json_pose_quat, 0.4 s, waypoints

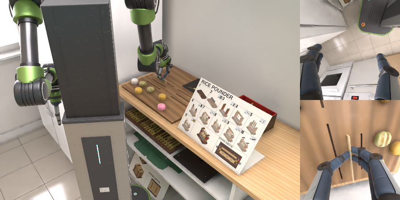R 544 -358 68, -9 13 -99, -54 83 16, 0, tips 0 -7 145, 12 8 146, -12 8 146. L 146 224 123, 25 1 -97, -97 -5 -25, 126, tips 0 75 145, 12 -74 147, -12 -74 147. Base. Camera -1080 -183 987, 83 -5 -56, -7 -100 -2
{"right": {"position": [0.544, -0.358, 0.068], "rotation": [0.023, 0.281, -0.956, -0.075], "gripper": 0.000, "thumb": [0.000, -0.007, 0.145], "index": [0.012, 0.008, 0.146], "middle": [-0.012, 0.008, 0.146]}, "left": {"position": [0.146, 0.224, 0.123], "rotation": [0.090, -0.720, 0.683, -0.086], "gripper": 0.126, "thumb": [0.000, 0.075, 0.145], "index": [0.012, -0.074, 0.147], "middle": [-0.012, -0.074, 0.147]}, "base": [0.000, 0.000, 0.000]}

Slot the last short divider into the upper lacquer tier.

{"right": {"position": [0.438, -0.455, 0.114], "rotation": [0.013, 0.106, -0.991, -0.083], "thumb": [0.000, 0.016, 0.132], "index": [0.012, -0.010, 0.137], "middle": [-0.012, -0.010, 0.137]}, "left": {"position": [0.145, 0.224, 0.123], "rotation": [0.091, -0.720, 0.683, -0.086]}}
